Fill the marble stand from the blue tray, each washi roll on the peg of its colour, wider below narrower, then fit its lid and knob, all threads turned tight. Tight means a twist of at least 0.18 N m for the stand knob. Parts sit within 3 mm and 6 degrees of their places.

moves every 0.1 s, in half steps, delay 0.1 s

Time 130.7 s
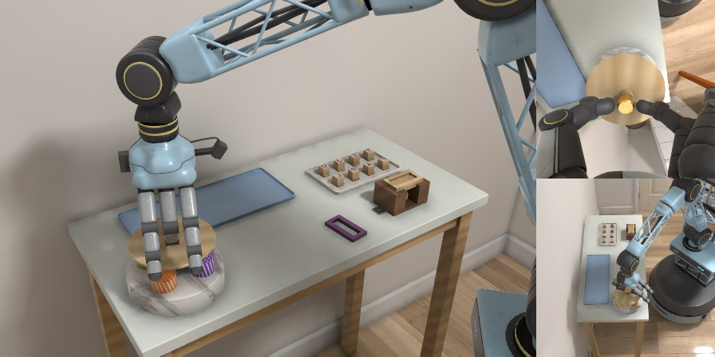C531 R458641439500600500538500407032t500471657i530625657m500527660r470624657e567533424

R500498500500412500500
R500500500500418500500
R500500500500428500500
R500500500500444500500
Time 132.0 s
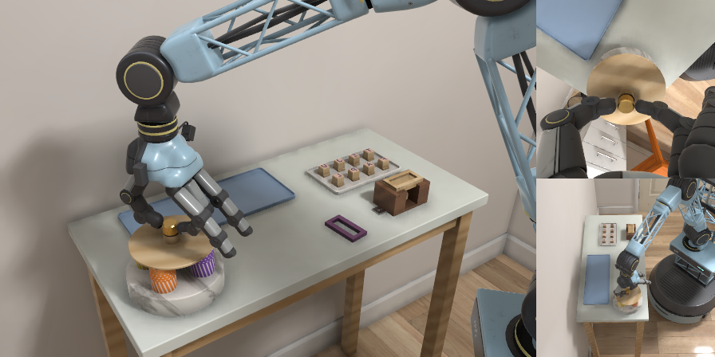C531 R458641439500600500592500461025t500475657i530625657m500523660r470624657e568534429

R500500500500504500500t500502500m500500501
R500500500500508500500t500500499m500496498r500500501
R500500500500518500500t500506497i500494505m500486493r500496504
R500500500500534500500t500512494i500493506m500477487r500493506
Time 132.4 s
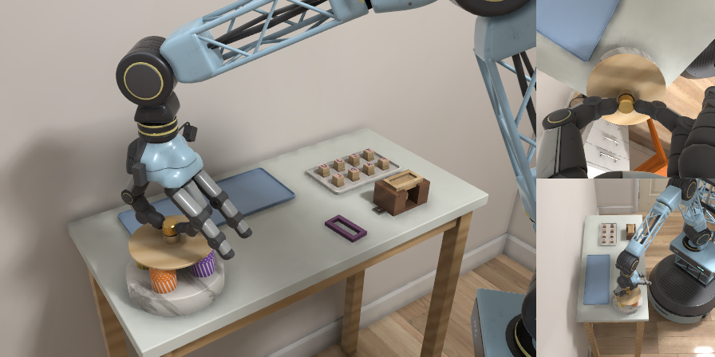C531 R458641439500600500589500454022t500476657i530624658m500521660r470624657e568534428

R500500500500558500500t500513493i500493506m500476486r500493506
R500498500500578500500t500515493i500492506m500475486r500492506
R500498500500586500500i500492506m500476487r500492506
R497498501500588500500t500514493i500492506r500492506
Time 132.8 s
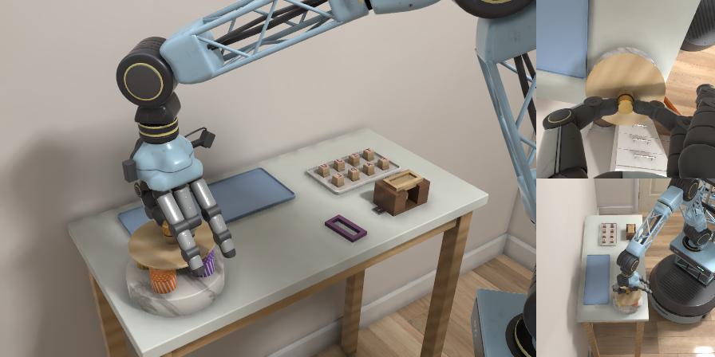C531 R459641439500600500555500416019t500478657i530614666m500520659r470615665e567534425

R498498499500588500500t500513494i500492505m500477488r500492505
R500498500500588500500t500512494i500492505m500478488r500492505
R500498500500588500500t500511494i500492505m500479489r500492505
R500498500500588500500i500492504m500480489r500492505
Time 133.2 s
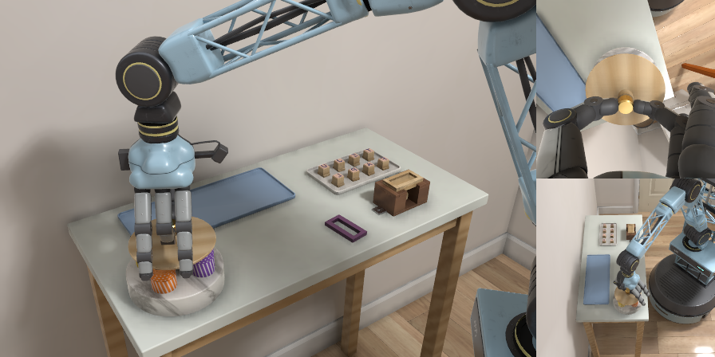C531 R458641439500600500492500400019t500478657i530605672m500520659r470605671e567533422

R499498502500588500500t500510495m500481490r500493504
R499498502501588498500i500496502r500496502
R498498499501588498500i500495502
R498498499500588500500
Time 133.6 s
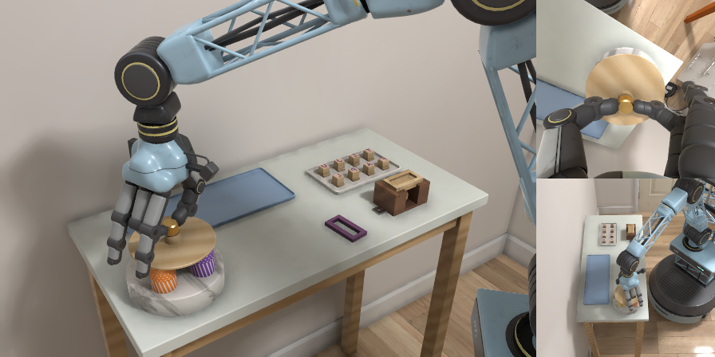C531 R458641439500600500433500425019t500477657i530598675m500520660r470599675e566533419

R499498502500588500500t500510495m500482491r500498500
R499498502500588500500
R499498502500588500500r500497501
R499498502500588500500m500483491r500498501
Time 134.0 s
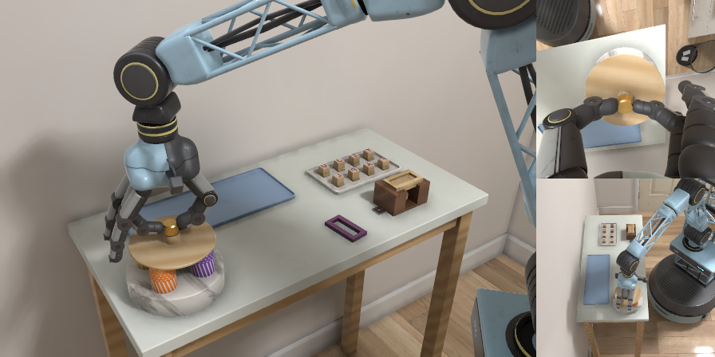C531 R458641439500600500402500482019t500477657i530595676m500520660r470596675e565533416

R500498500500588500500
R500498500500588500500
R499498502500588500500
R499498502500588500500
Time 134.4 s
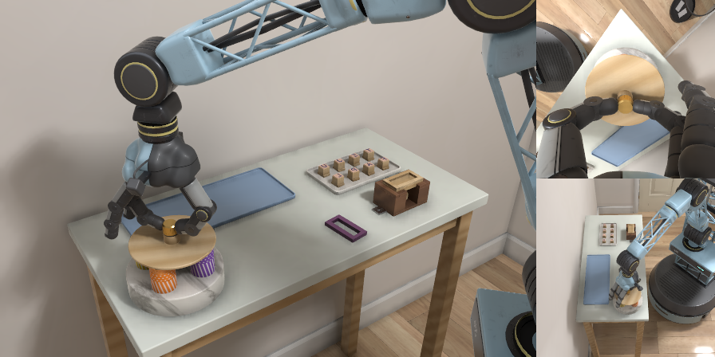C531 R458641439500600500411500545019t500477657i530595676m500520660r470595676e565533413

R500498500500588500500
R500498500498588499500
R500498500498586499500
R500498500500586500500
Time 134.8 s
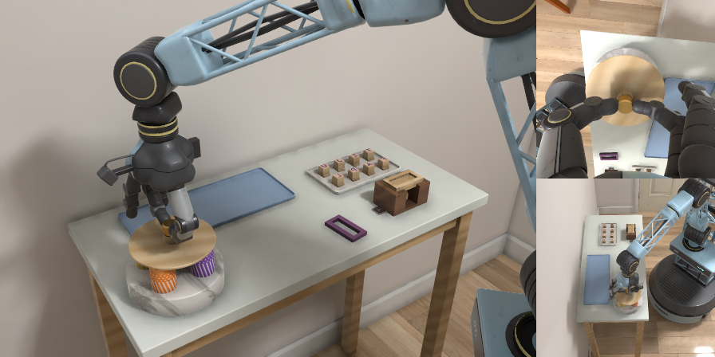C531 R458641439500600500456500590019t500477657i530595676m500520660r470595676e564533410

R500498500500588500500
R500498500500588500500
R500498500500588500500
R500498500500588500500
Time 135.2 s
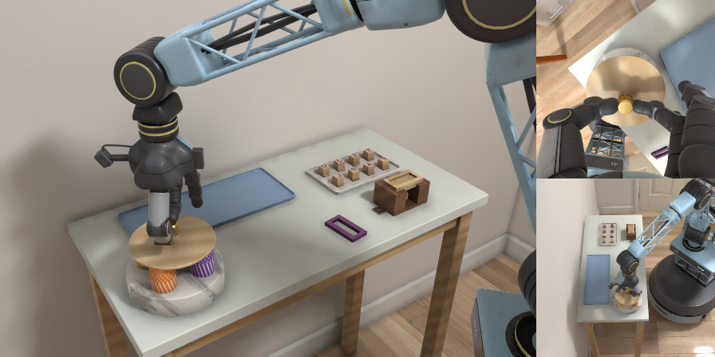C531 R458641439499600500520500598019t500477657i530595676m500520660r470595676e563533406

R500498500499588497500
R500498500498588499500
R500498500500588500500e492502476
R500498500500588500500
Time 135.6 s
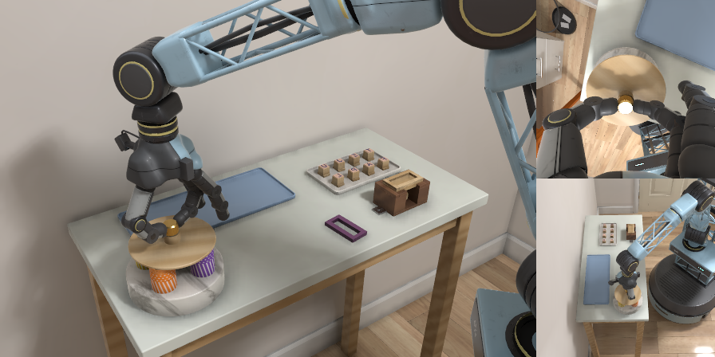C531 R459641439500600500576500566019t500477657i530595676m500520660r470595676e562534402

R500500500501588498500
R500498500500582500500
R500498500500572500500
R500498500500556500500
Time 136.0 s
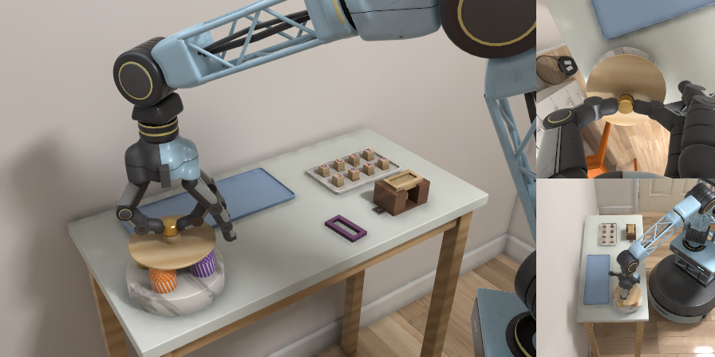C531 R459641439500600500599500511019t500477657i530595676m500520660r470595676e561534398

R500498500500538500500
R500498500500520500500
hold
hold
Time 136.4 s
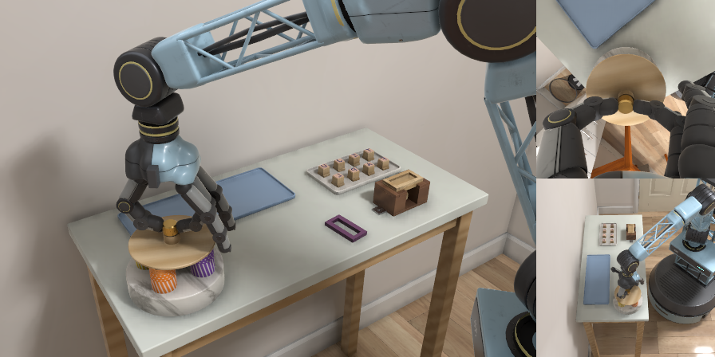C531 R459641439500600500600500492019t500477657i530595676m500520660r470595676e560535397

R499498502t500508496m500486493
Rt500503499m500494498
R499498502500498500500t500499500m500499500
R499498502500494500500m500500499
R499498502500482500500m500500499
R499500502500466500500t500499499m500500499
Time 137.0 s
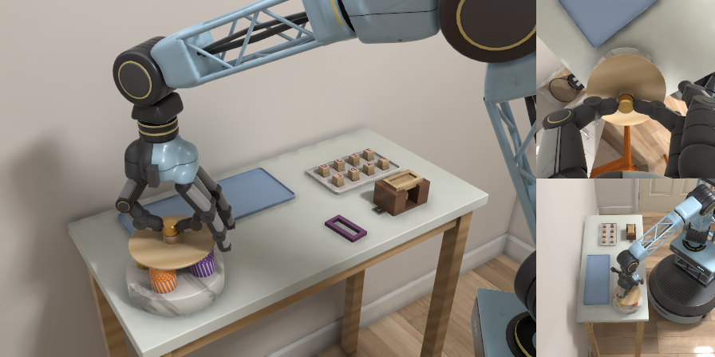C531 R458641439500600500600500496023t500476658i530595676m500522660r470595676e560535397

R500500500500444500500t500497500m500501500
R500500500500424500500t500494500i500509496m500504499r500508496
R502498501500414500500i500517491m500505499r500519490
R500500500500410500500t500497501i500517490m500503500r500520488
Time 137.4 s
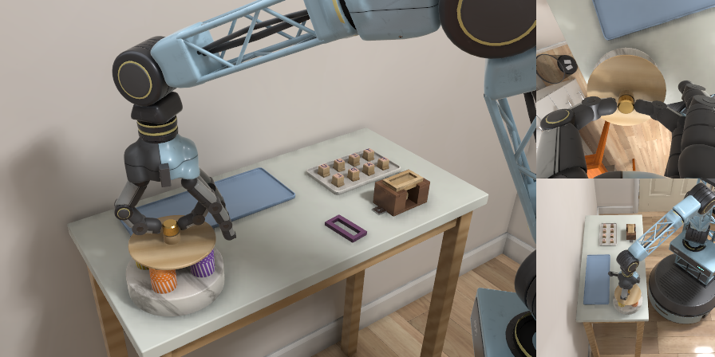C531 R458641440500600500591500541029t500473657i530599674m500525660r470599674e561534401

R500500500500410500500i500516489r500516489
R500500500500412500500i500515489r500510492
R500500500500414500500r500509492
R500500500500412500500i500507494r500507494
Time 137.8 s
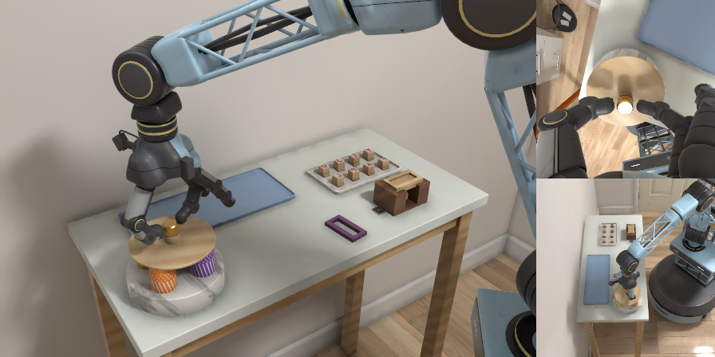C531 R458641440500600500547500588033t500471658i530620661m500527660r470619662e562534404

R500500500500412500500
R500498500499412502500
R500498500499412502500
R500500500500412500500
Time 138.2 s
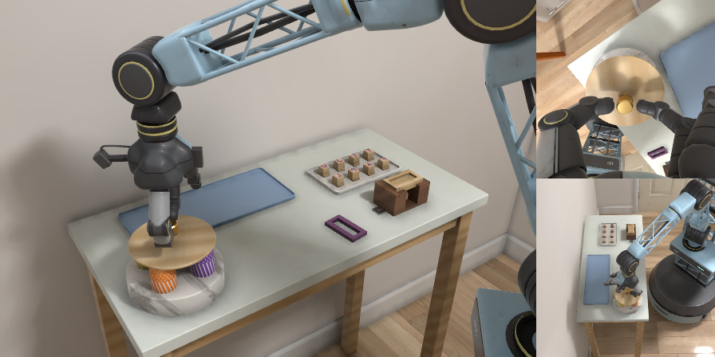C531 R458641440500600500483500599033t500471658i530624657m500527660r470624657e563533408

R500500500500412500500
R500500500500412500500
R502500501500414500500
R500500500500414500500
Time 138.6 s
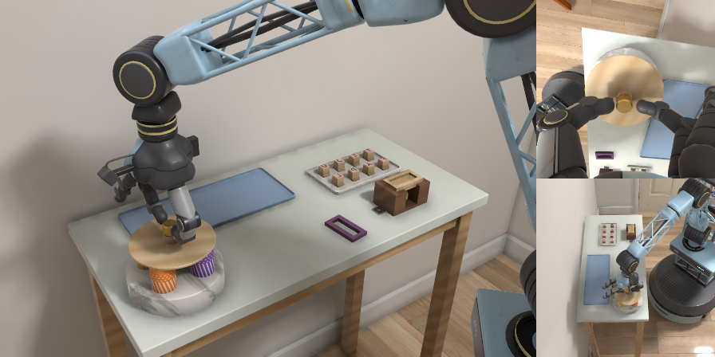C531 R458641440500600500427500568033t500471658i530624657m500527660r470624657e564533411

R500500500500412500500
R500500500500412500500
R501500498500412500500
R500500500500412500500
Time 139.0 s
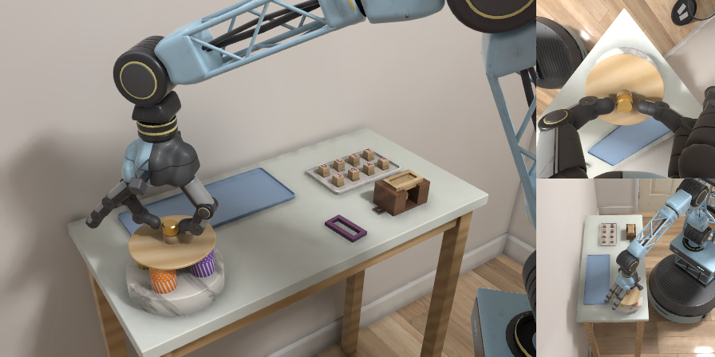C531 R458641439500600500400500510033t500471658i530624657m500527660r470624657e565533414

R500500500500412500500
R500500500500412500500
R500500500500414500500
R500500500500414500500
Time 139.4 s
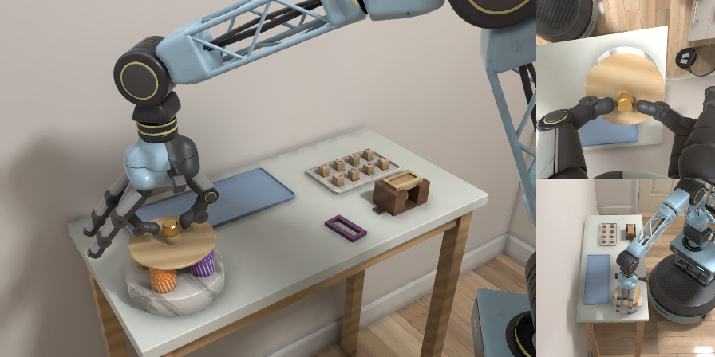C531 R458641439500600500415500447033t500471658i530624657m500527660r470624657e566533417

R500500500500412500500
R502500501500412500500
R500500500500412500500
R500500500500412500500
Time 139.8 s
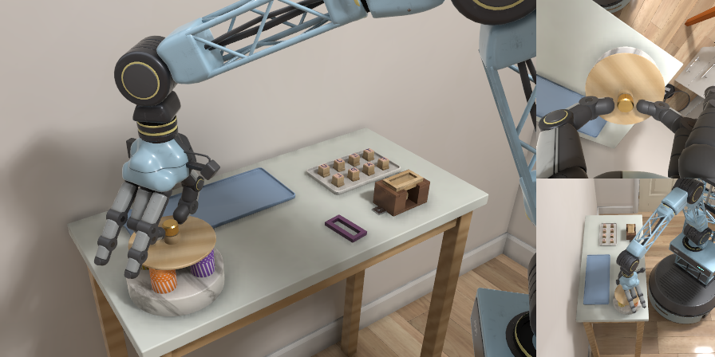C531 R458641439500600500465500406033t500471658i530624657m500527660r470624657e566533421

R500498500500412500500
R502498501500412500500
R500500500500412500500
R500500500500412500500
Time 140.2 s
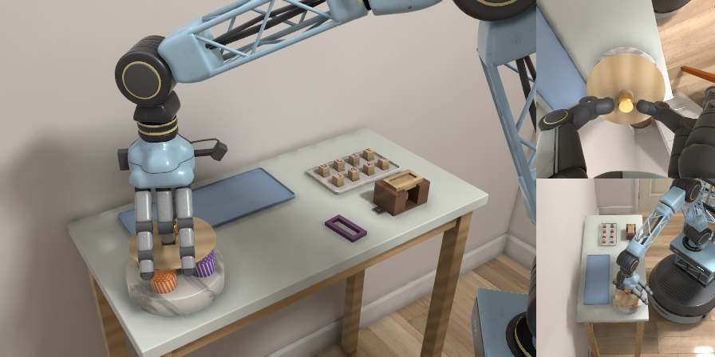C531 R458641439500600500530500404033t500471658i530624657m500527660r470624657e567533424

R500500500500414500500
R500500500500418500500
R500500500500428500500
R500500500500444500500
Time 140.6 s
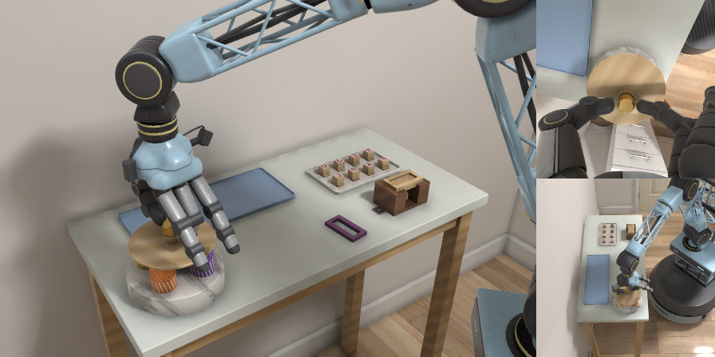C531 R458641439500600500580500440033t500471658i530624657m500527660r470624657e567534428

R501500498500464500500
R500500500500480500500
R500500500
hold
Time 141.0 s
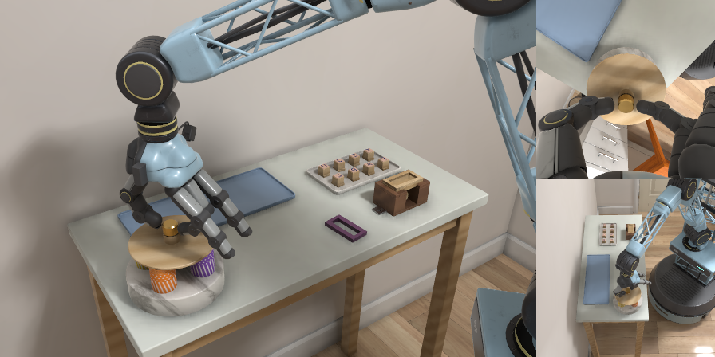C531 R458641439500600500592500461033t500471658i530624657m500527660r470624657e568534429

hold
hold
Rt500503500m500497500
R500502500500502500500t500505500m500495500
Rm500495500
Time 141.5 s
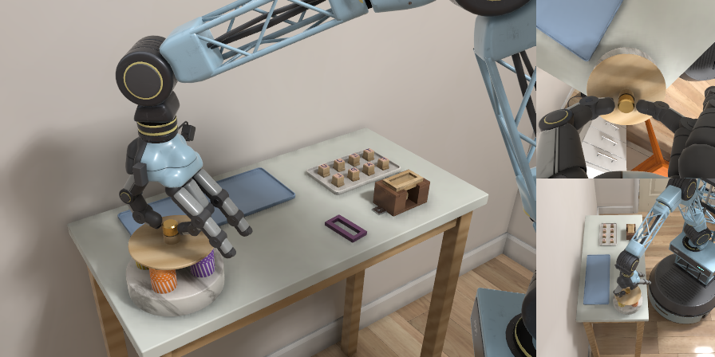C531 R458641439500600500592500460029t500473658i530624657m500525660r470624657e568534429

R500502500500502500500t500504500m500495500
R500500500500504500500t500503500m500499500
R500500500500508500500t500503500m500501500
R500500500500518500500t500499499m500499499
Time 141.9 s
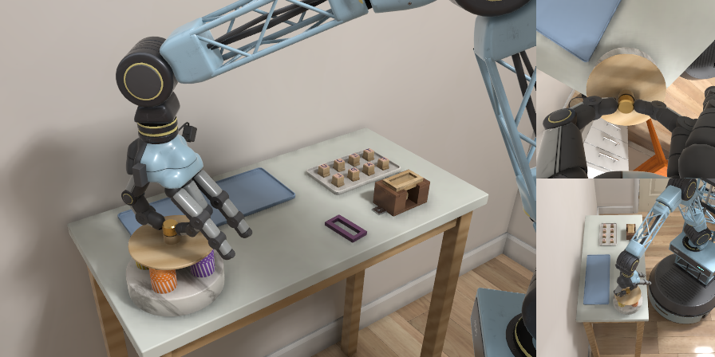C531 R458641439500600500590500457024t500476658i530624657m500523660r470624657e568534428

R500500500500534500500t500504497i500497503m500488495r500497503
R500500500500558500500t500510494i500494505m500479489r500494505
R500500500500578500500t500515492i500493506m500474485r500493506
R497498501500588500500i500492506m500476486r500492506
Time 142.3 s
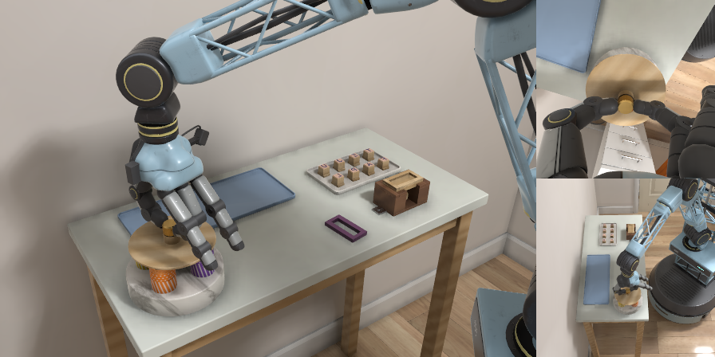C531 R459641439500600500567500426019t500477657i530620661m500520659r470619661e567534426

R499498502500590500500i500492506m500476487r500492506
R499498502500588500500i500492506r500492506
R499498502500588500500t500513494i500492505m500477488r500492505
R499498502500588500500t500512494i500492505m500478488r500492505
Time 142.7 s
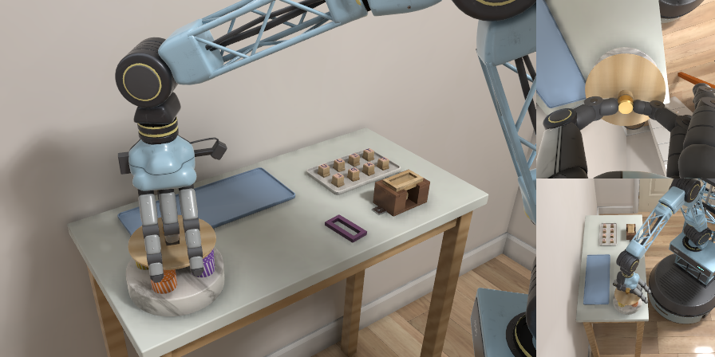C531 R458641439500600500508500400019t500478657i530610668m500520659r470610668e567533423

R497498501500590500500i500492505m500479489r500492505
R497498501500590500500t500511494i500492505r500492505
R499498502500588500500t500511495i500492504m500480490r500492504
R499498502500588500500t500510495i500494503r500494503
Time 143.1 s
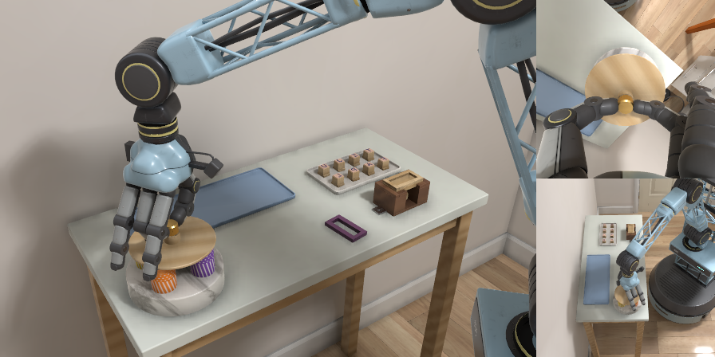C531 R458641439500600500445499417019t500478657i530601674m500520659r470601674e566533419

R499498502501588498500i500495502m500481490r500495502
R499498502501590498500i500496502r500496502
R499498502500590500500m500481491
R499498502500588500500m500482491
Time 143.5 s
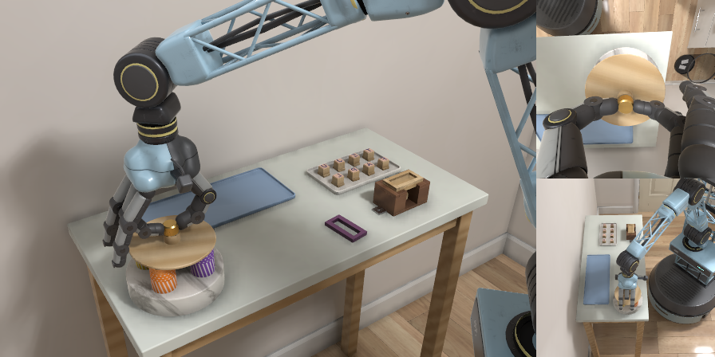C531 R458641439500600500405500468019t500477657i530595676m500520660r470595676e565533416

R499498502500588500500t500510495
R499498502500590500500
R499498502500590500500
R499498502500588500500
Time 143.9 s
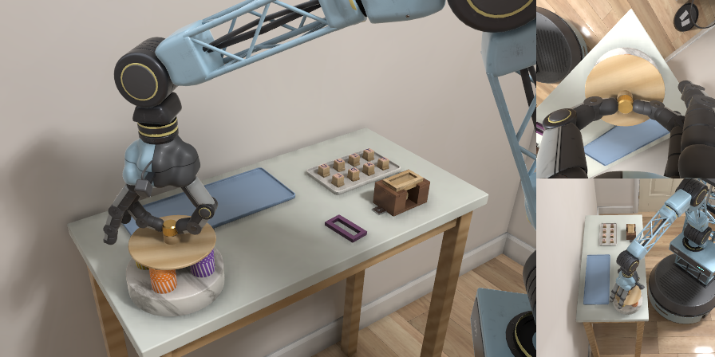C531 R458641439500600500406500533019t500477657i530595676m500520660r470595677e565533413

R499498502500588500500
R499498502500588500500t500510495m500484491
R499498502500584500500
R499498502498574499500
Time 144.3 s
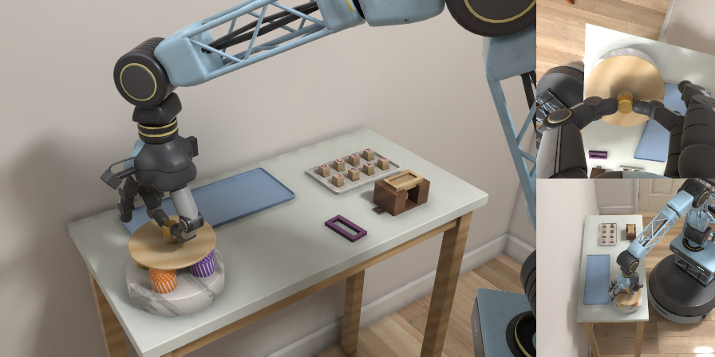C531 R458641439500600500444500583019t500477657i530595676m500519660r470595677e564533410

R499498502498556499500
R499498502500536500500
R499498502500520500500
hold
